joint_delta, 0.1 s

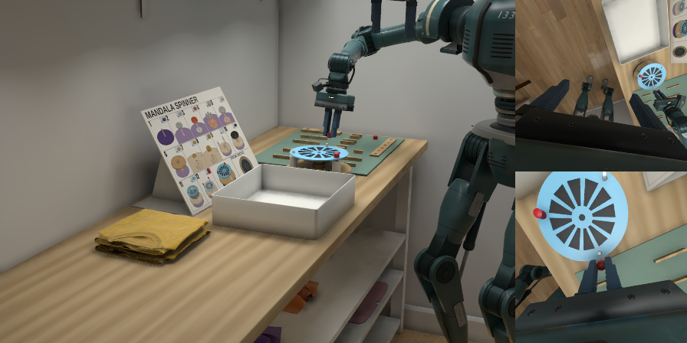R joints 33 73 -49 118 -114 74 18, 400 -331 132, 20 6 -98, 39 -92 2, 15. L joints 128 10 -110 62 -51 97 -132, 507 51 477, 0 0 -100, 0 -100 0, 110. Torso joints 446. Base. Camera 1766 1499 668, -50 -82 -28, -86 52 0

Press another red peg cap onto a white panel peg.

R509480498486494512498485 B500500500
